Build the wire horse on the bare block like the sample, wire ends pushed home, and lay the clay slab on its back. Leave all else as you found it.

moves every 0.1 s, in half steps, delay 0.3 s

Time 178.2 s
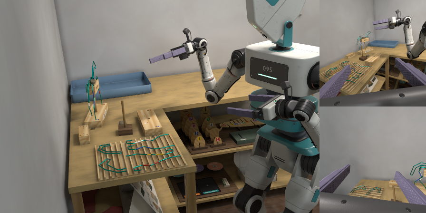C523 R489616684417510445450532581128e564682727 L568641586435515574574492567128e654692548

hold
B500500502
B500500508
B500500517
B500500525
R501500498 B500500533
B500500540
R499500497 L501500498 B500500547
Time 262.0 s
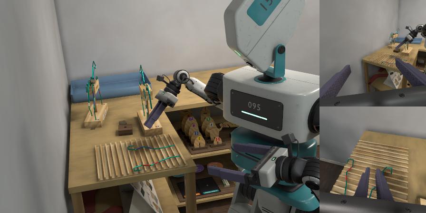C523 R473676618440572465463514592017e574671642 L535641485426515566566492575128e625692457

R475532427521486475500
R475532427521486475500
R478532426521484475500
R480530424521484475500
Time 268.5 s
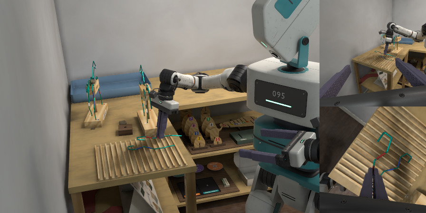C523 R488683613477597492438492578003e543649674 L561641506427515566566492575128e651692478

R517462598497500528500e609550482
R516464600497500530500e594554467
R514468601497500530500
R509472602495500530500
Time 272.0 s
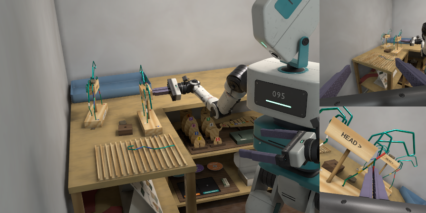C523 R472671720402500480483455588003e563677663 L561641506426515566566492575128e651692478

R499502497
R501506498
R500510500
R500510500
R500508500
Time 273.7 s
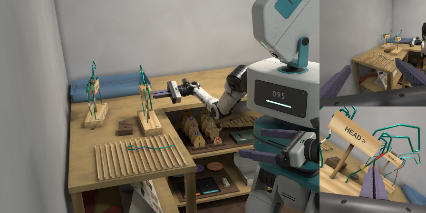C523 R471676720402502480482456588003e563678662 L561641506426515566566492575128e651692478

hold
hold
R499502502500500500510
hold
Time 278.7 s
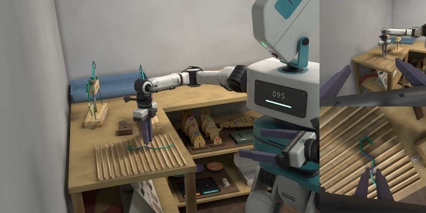C523 R474697626500600500551500586017e532638672 L561641506426515566566492575128e651692478

R500520500
R500514500
hold
hold
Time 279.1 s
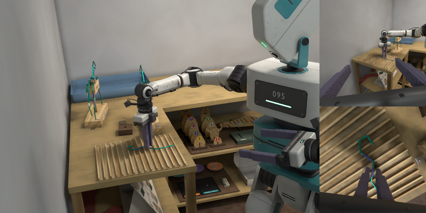C523 R474703626500600500551500586017e533639672 L561641506426515566566492575128e651692478

R500506500500500500483
hold
hold
hold
hold
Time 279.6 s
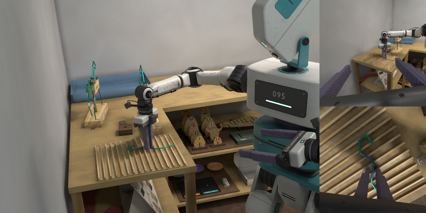C523 R474704626500600500551500586017e533639672 L561641506426515566566492575128e651692478

hold
R501502504
R501486504499500502500
R498464506500500506500
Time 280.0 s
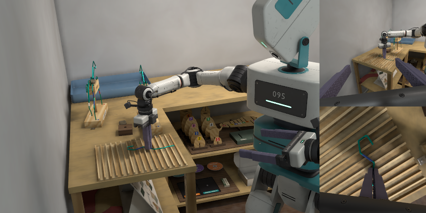C523 R473704626499600500551500586003e533639672 L561641506426515566566492575128e651692478

R493444508499500516500
R489434515500500527500
R486440523500500534500
R484448524499498535500
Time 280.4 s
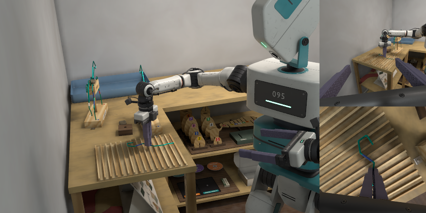C523 R473699627496600500551502586003e534640672 L561641506426515566566492575128e651692478

R484458524499498535500
R486464525499500537500e559538506
R489470522499498537500
R491472520499498537500
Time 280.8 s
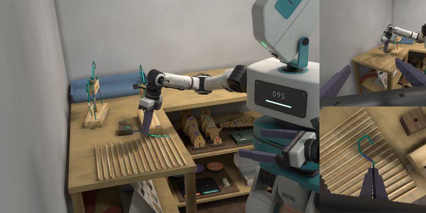C523 R470686631470595498548516586003e544649675 L561641506426515566566492575128e651692478

R494474519499498537500
R499474516499498537500
R505474516497498537500
R510476516497496537500
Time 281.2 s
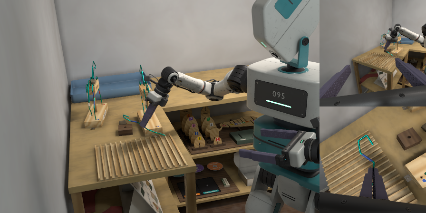C523 R468680636445583497540530586003e557659675 L561641506426515566566492575128e651692478

R514476515497496537500
R519474514497498537500
R524472518497498537500e604532445
R529474522497496537500e610522439
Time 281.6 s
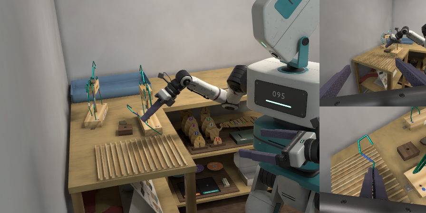C523 R469674640424564493528542586003e576670670 L561641506426515566566492575128e651692478

R538474527494496538500e612510433
R542474532492496537500e609494436
R547476549493496536500e593488433
R548480566491498535500e559510420
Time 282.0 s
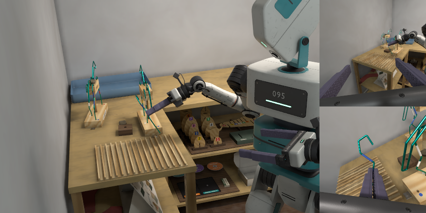C523 R475668644409541490513550586003e599677658 L561641506426515566566492575128e651692478

R540490580488498532500e517528434
R526498584485496527500e484534463
R507504569486496517500e467530492
R490508549489496509500e461522511
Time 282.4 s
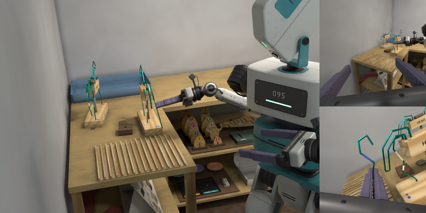C523 R485664656402515486497557582003e618677643 L561641506426515566566492575128e651691479

R479512531492496506500e467512517
R476512522492496504500e472508516
R477510514
R478508510496498501500
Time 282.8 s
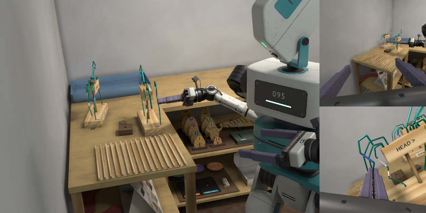C523 R486665670402502483488564576003e612683639 L561641506426515566566492575128e651692478

R486506506
hold
hold
hold
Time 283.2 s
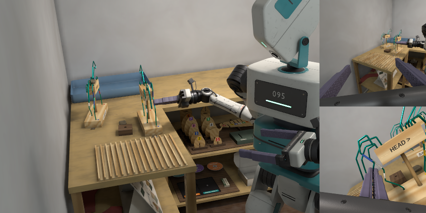C523 R481667673402499480485567573003e606685643 L561641506426515566566492575128e651692478

R499500504499500497500
R496502507499500496500
R496504505
R499506502
R500508500
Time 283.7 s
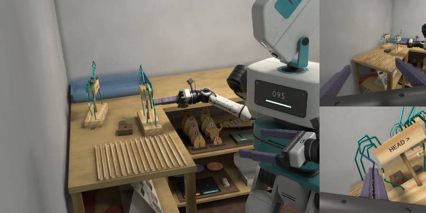C523 R481667674402500480486567572003e606685643 L561641506426515566566492575128e651692478

R500510500498500499500
R500510500
R500510500
R501512498
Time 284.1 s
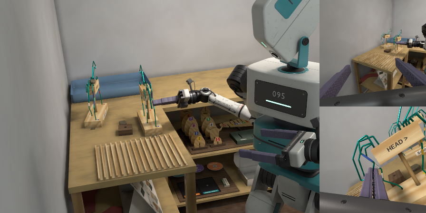C523 R480669674402501480487568572003e606684644 L561641506426515566566492575128e651692478

R501512498
R500508500
hold
hold
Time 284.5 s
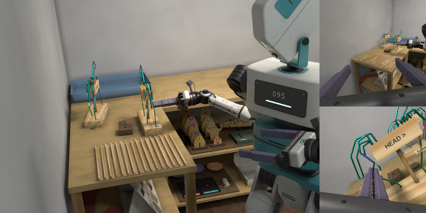C523 R480671674402501480487568572003e605685643 L561641506426515566566492575128e651692478

hold
R500506500
R500512500
R500514500
R500514500
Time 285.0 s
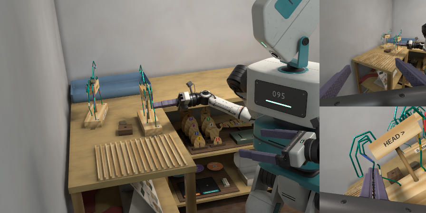C523 R480672674402502480487568572003e605685643 L561641506426515566566492575128e651692478

hold
hold
hold
R500502500500500500510
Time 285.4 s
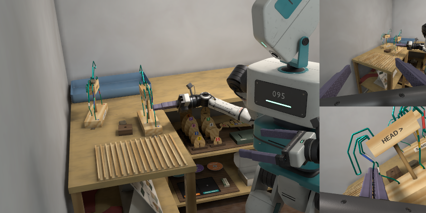C523 R480675674402501480487568572003e605686641 L561641506426515566566492575128e651692478

hold
hold
hold
R510496503
R525490508501502498500
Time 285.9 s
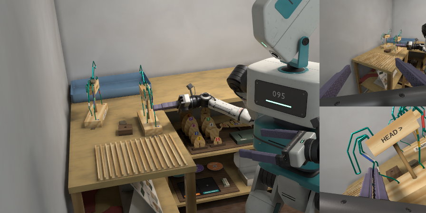C523 R480675674402501480486568572013e605686641 L561641506426515566566492575128e651692478

R537476516502506494500
R544456527502510488500
R538436538502514482540
R525420541501518477540e543428556
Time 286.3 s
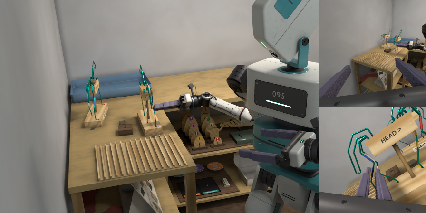C523 R483674675402502481487568572013e606686641 L561641506426515566566492575128e651692478

R502416539502520475540e513438563
R481420534502522475540e479450571
R461430530500524475529e443462578
R445440527498526474500e411472581
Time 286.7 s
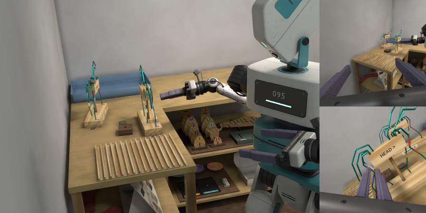C523 R491661683402515492504568574013e617673649 L561641506426515566566492575128e651692479

R433454525498526472500e382474580
R426468520498524472500e360474569
R421480517498524472500e349472552
R416492513498524472500e347468533
